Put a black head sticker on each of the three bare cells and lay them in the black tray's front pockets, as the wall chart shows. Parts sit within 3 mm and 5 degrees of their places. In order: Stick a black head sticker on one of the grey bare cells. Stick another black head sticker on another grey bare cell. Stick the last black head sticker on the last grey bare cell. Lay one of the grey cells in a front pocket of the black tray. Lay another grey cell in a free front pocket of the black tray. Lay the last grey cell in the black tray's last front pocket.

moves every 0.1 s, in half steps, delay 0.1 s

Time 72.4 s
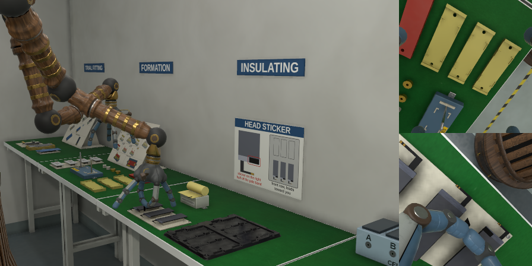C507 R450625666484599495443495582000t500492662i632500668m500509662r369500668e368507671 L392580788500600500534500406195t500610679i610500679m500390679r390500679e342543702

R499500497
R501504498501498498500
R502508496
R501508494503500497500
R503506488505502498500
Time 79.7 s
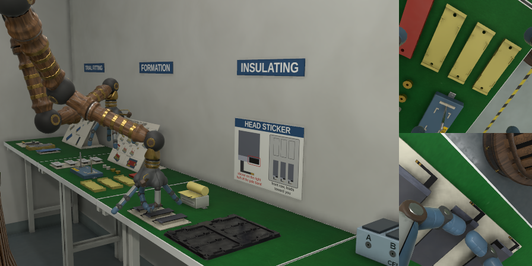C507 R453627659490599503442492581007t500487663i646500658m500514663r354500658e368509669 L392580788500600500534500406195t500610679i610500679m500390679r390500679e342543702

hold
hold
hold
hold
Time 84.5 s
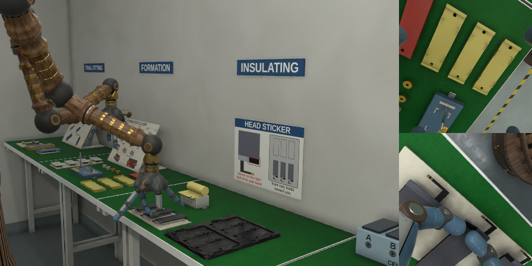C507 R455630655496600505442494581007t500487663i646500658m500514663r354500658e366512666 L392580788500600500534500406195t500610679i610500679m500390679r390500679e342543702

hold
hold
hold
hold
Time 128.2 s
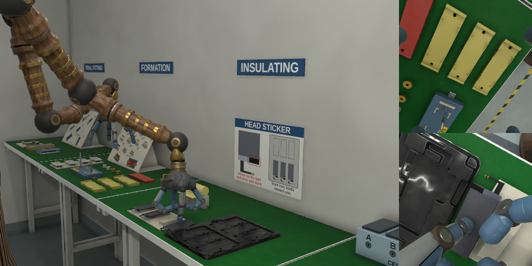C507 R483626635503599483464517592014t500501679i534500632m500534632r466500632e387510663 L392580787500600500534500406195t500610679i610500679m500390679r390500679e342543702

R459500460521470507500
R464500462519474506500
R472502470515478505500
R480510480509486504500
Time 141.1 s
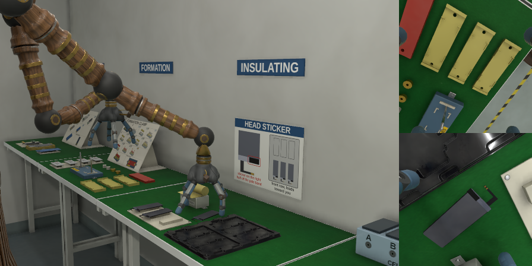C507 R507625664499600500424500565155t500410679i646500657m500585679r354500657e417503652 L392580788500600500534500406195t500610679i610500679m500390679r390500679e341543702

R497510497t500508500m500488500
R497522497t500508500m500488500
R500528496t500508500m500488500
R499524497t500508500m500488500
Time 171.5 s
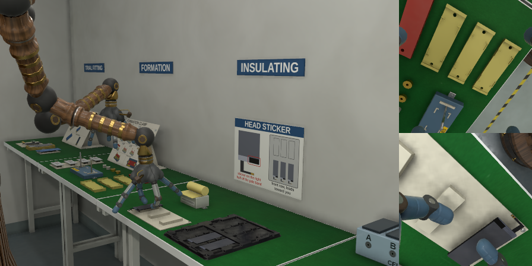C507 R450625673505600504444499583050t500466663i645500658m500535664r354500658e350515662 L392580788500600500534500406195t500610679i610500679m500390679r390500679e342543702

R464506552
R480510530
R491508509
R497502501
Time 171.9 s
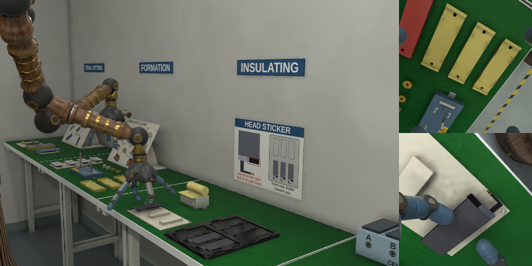C507 R445627681504600503444500583050t500466663i645500658m500535664r354500658e347514663 L392580788500600500534500406195t500610679i610500679m500390679r390500679e342543702

hold
hold
R499508497
R498518495
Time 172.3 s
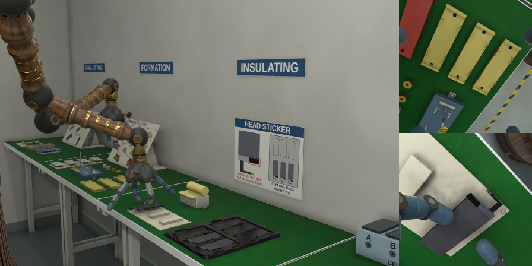C507 R445628682504600503444500583050t500466663i645500658m500535664r354500658e348514663 L392580787500600500534500406195t500610679i610500679m500390679r390500679e342543702

R498518495
R500514496
hold
R499502497
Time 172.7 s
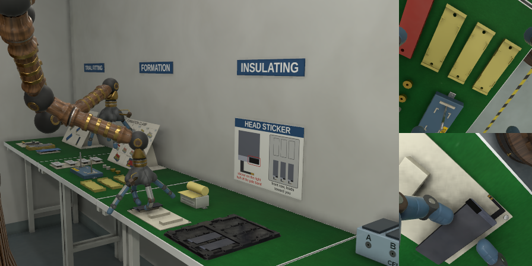C507 R445631681504600503444500583050t500466663i645500658m500535664r354500658e349515662 L392580787500600500534500406195t500610679i610500679m500390679r390500679e342543702

Rt500502499m500497499
Rt500508499m500491499
Rt500511500m500488499
R499498497t500509500m500494499
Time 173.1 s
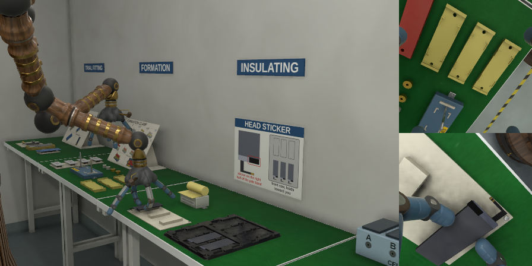C507 R445631681504600503444500583041t500470664i645500658m500531664r354500658e349515662 L392580788500600500534500406195t500610679i610500679m500390679r390500679e342543702

Rt500497499m500496497
Rt500498497i496500504m500493494r504500504
Ri494500505r507500506
Rt500506497i492500506m500491497
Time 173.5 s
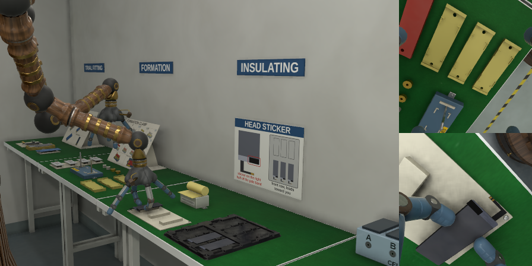C507 R445631681504600503444500583041t500468663i643500660m501529662r357500660e349516662 L392580788500600500534500406195t500610679i610500679m500390679r390500679e342543702

Ri495500504
Rt500508497i493500505m499491497r505500504
Rt500508496i493500505m499490496r506500504
Ri492500505m499489494r506500505
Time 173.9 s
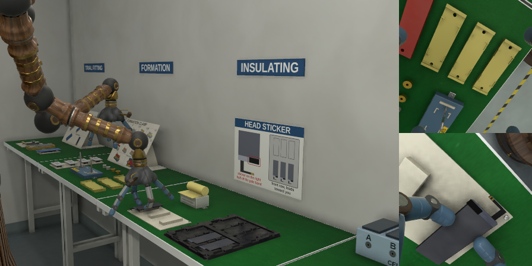C507 R445631681504600503444500583041t500469664i634500667m501529664r364500666e349515662 L392580787500600500534500406195t500610679i610500679m500390679r390500679e342543702

R498498499t500509495i492500505m499488494r505500504
R499496497i493500504m499487493r505500503
R499492497t500510494i493500504m499486492r501500500
R499486497i494500504m499485491r500500499
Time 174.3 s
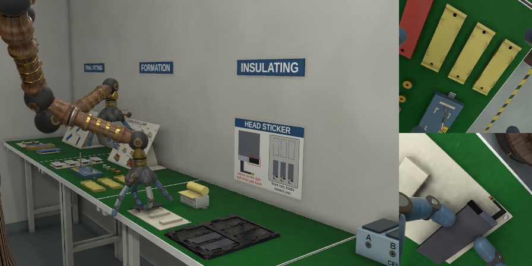C507 R445630681504600503444500583041t500469664i626500672m501529664r370500670e349515662 L392580788500600500534500406195t500610679i610500679m500390679r390500679e342543702

R498482499t500510494i494500503m499484491r505500503e500490511
R498484499i494500503m499483490r508500505
R499490497
Rt500511493i496500502r507500504
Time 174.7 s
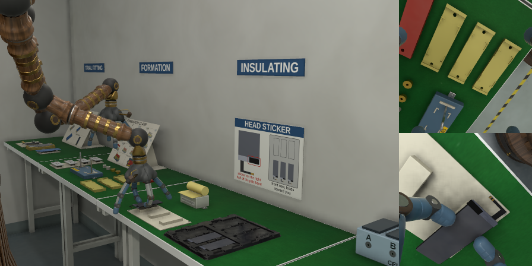C507 R445627681504600503444500583040t500469664i619500675m501529665r375500673e348514663 L392580788500600500534500406195t500610679i610500679m500390679r390500679e342543702

hold
hold
R500480496
R505462489t500510494r502500501
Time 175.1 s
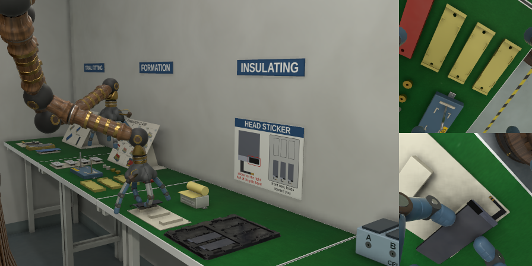C507 R445626681504600503444500583040t500469664i617500677m501529665r380500675e347514664 L392580787500600500534500406195t500610679i610500679m500390679r390500679e342543702

R520464470501498498500
R540476445e522508495
R553488425503498499500e540516489
R560496419503498497500e545520483
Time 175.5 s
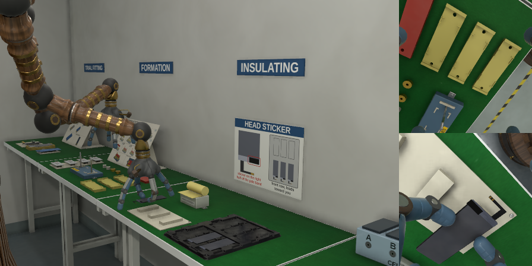C507 R452620671506600504443500582040t500469664i617500677m501529665r381500676e350515663 L392580788500600500534500406195t500610679i610500679m500390679r390500679e342543702

R560502415e550524476
R558500419502498496500e551522474
R559500417e553522473
R558498419502500496500e556522472
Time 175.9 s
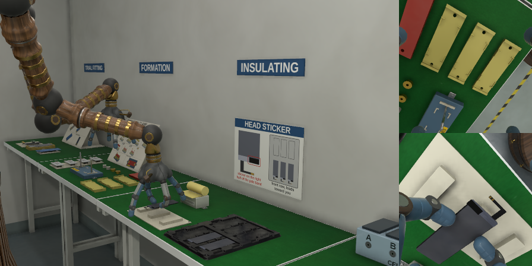C507 R466621653507600505442500581040t500469664i617500677m501529665r381500676e361520657 L392580787500600500534500406195t500610679i610500679m500390679r390500679e342543702

R559498417503500497500e557520471
R559500417503498497500e560518468
R559500417502498496500e561516466
R559500417502500496500e562514464
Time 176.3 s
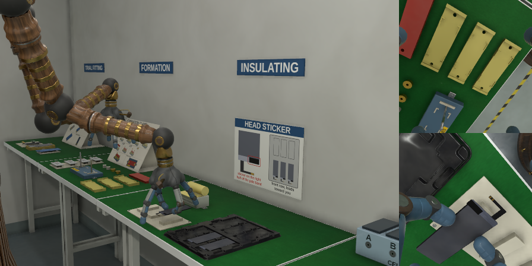C507 R479621636508599507441500581040t500469664i617500677m501529665r381500676e374524650 L392580787500600500534500406195t500610679i610500679m500390679r390500679e342543702

R558500419502500495500e564510465
R555502421e562508464
R544512436502498496500e552506466
R529524454
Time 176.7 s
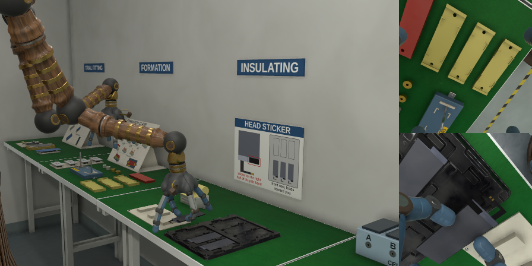C507 R491622620510599508440499580040t500469664i617500677m501529665r381500676e387526642 L392580787500600500534500406195t500610679i610500679m500390679r390500679e342543702

R515532476
R504534491
R498520499
hold
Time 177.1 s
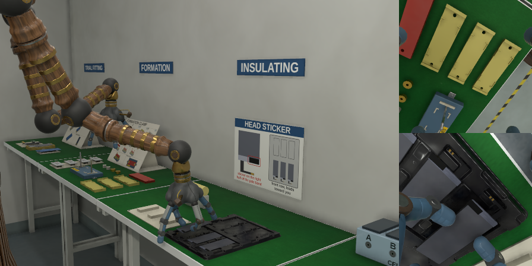C507 R493629616510599508440500580040t500469664i616500677m501529665r381500676e391527638 L392580787500600500534500406195t500610679i610500679m500390679r390500679e342543702

R497498501
hold
R498502499
R500508500
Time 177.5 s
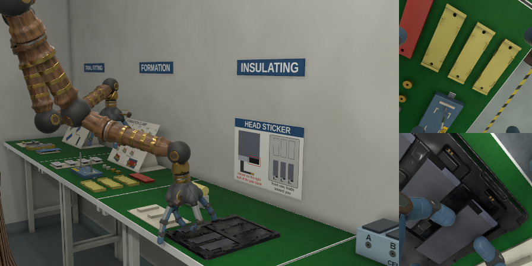C507 R493629617511599508440500580040t500469664i616500677m501529665r381500676e390527638 L392580787500600500534500406195t500610679i610500679m500390679r390500679e342543702

R501514498
R501514498
R499512497501500498500e511498500
R498510499
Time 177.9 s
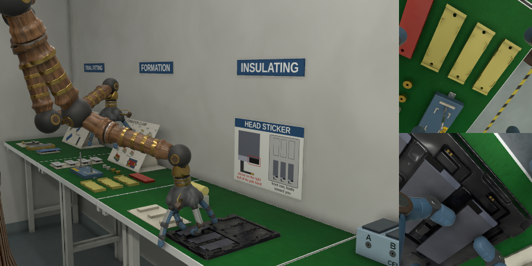C507 R494632617511599508440500580040t500469664i616500677m501529665r381500676e391527638 L392580787500600500534500406195t500610679i610500679m500390679r390500679e342543702

R498506499
hold
R499502497t500508495i499500500m499487493r501500500
Rt500503499m500496498
Rt500499500i501500500m500501500r499500500
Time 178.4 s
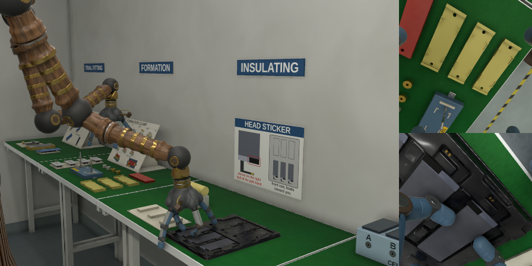C507 R494633617511599509440500580040t500469664i616500677m500529664r382500676e392527638 L392580787500600500534500406195t500610679i610500679m500390679r390500679e342543702

Ri501500500m500502500r499500500
R498502499t500498499m500503500
Rt500497500m500504501
Rt500495502i505500497m500508501r495500497
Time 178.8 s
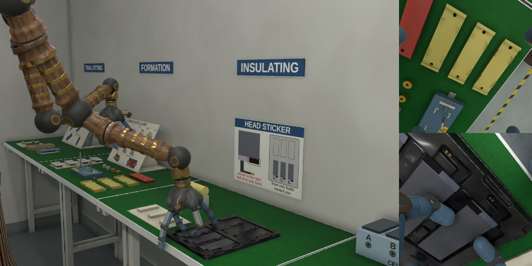C507 R494633617511599509440500580042t500467664i617500677m500528663r381500676e392527638 L392580787500600500534500406195t500610679i610500679m500390679r390500679e342543702

Rt500497502i517500491m500509502r486500492
Ri519500489r480500487
Rt500498501i518500488m500507502r482500487
Rt500498500i512500491r487500490
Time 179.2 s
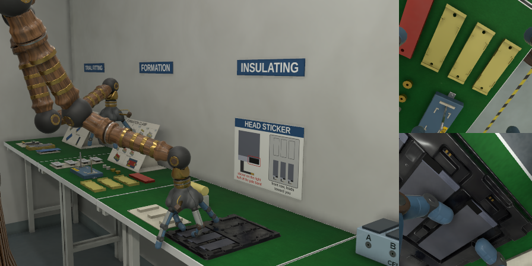C507 R494633617511599509440500580048t500465665i633500668m500533663r366500667e392527638 L392580787500600500534500406195t500610679i610500679m500390679r390500679e342543702

Ri510500492m500506502r492500493
Ri507500494r495500496
Rt500499500m500506503r498500498
Rt500500499r496500496
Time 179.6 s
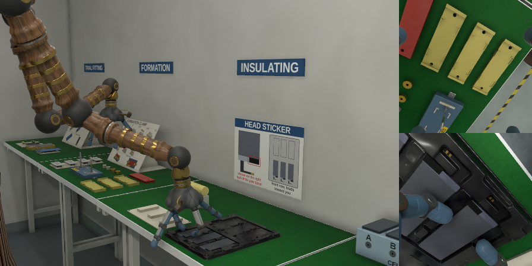C507 R494633617511599509440500580050t500464664i644500659m500534662r357500660e392527638 L392580787500600500534500406195t500610679i610500679m500390679r390500679e342543702

Rt500500498r497500497
R498498499t500501500m500506504
R498486499499500502500t500502500r496500496
R499470497t500500503i501500500m500508507
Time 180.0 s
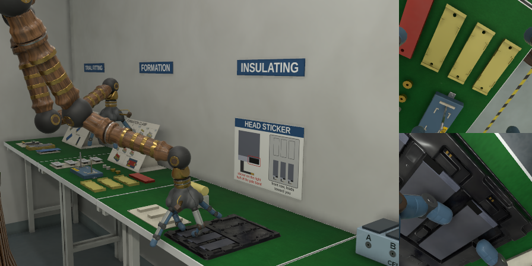C507 R494632617511599509440499580053t500465663i645500658m500537665r357500660e392527638 L392580787500600500534500406195t500610679i610500679m500390679r390500679e342543702

R505454489497500503500t500494510m500510512
R511444476496500505500t500489514m500510513e522486510
R518440460495500507500t500489511m500507509e539482506
R525440443495502507500e550482496
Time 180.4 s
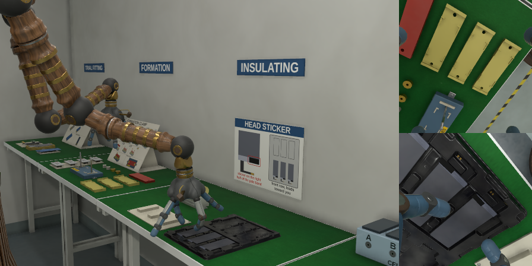C507 R496621612508600506440500580075t500455677i646500657m500550678r356500660e395525640 L392580788500600500534500406195t500610679i610500679m500390679r390500679e342543702

R530440437495502507500e557482490
R530438437497500507500t500498501e559480489
R527440440497500507500t500497501e558478487
R525444443495500507500t500498501e554478487
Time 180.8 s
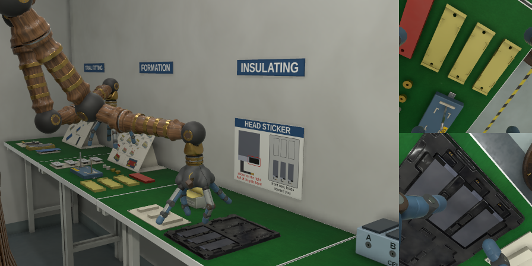C507 R503608599502600503441499581079t500451678i646500657m500550679r356500660e406521638 L392580787500600500534500406195t500610679i610500679m500390679r390500679e342543702

R519456456
R513470471497502503500
R506484485
hold
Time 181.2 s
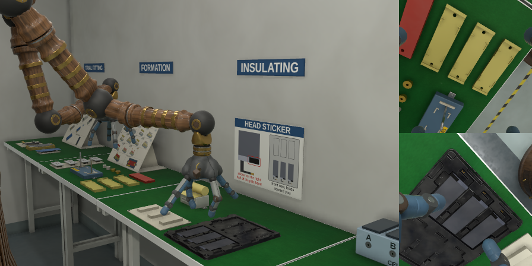C507 R506601592500600500441500581080t500450679i646500657m500550679r356500660e412519636 L392580787500600500534500406195t500610679i610500679m500390679r390500679e342543702

hold
R496500498
hold
hold
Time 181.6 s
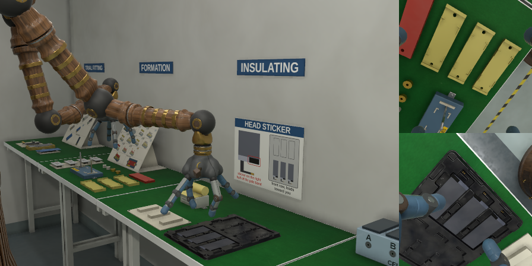C507 R506601592500600500441500581080t500450679i646500657m500550679r356500660e412519636 L392580787500600500534500406195t500610679i610500679m500390679r390500679e342543702

hold
hold
hold
hold
